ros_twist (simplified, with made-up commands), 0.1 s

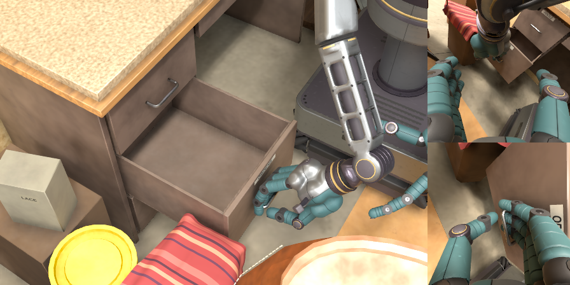R 747 -104 360, 24 -61 -76, -22 -79 57, 6, tips 0 -17 230, 37 12 232, 0 17 234, -37 18 233. L 573 89 484, 51 -80 -30, -64 -59 49, 202, tips 0 120 232, 37 -117 234, 0 -117 234, -37 -117 234. Camera 1483 237 1696, -50 -35 -79, -55 83 -3

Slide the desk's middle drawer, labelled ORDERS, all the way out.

right_twist: {linear: {x: 0.004, y: 0.011, z: 0.023}, angular: {x: 0.00, y: 0.00, z: 0.00}}
right_gripper: {position: 0.019}
right_thumb: {thumb_x: 0.000, thumb_y: -0.036, thumb_z: -0.003}
right_index: {index_x: 0.000, index_y: 0.072, index_z: 0.003}
right_middle: {middle_x: 0.000, middle_y: 0.047, middle_z: -0.002}
right_ring: {ring_x: 0.000, ring_y: 0.050, ring_z: 0.001}
left_twist: {linear: {x: 0.000, y: 0.000, z: 0.000}, angular: {x: 0.00, y: 0.00, z: 0.00}}
left_gripper: {position: 0.202}
left_thumb: {thumb_x: 0.000, thumb_y: 0.000, thumb_z: 0.000}
left_index: {index_x: 0.000, index_y: 0.000, index_z: 0.000}
left_middle: {middle_x: 0.000, middle_y: 0.000, middle_z: 0.000}
left_ring: {ring_x: 0.000, ring_y: 0.000, ring_z: 0.000}
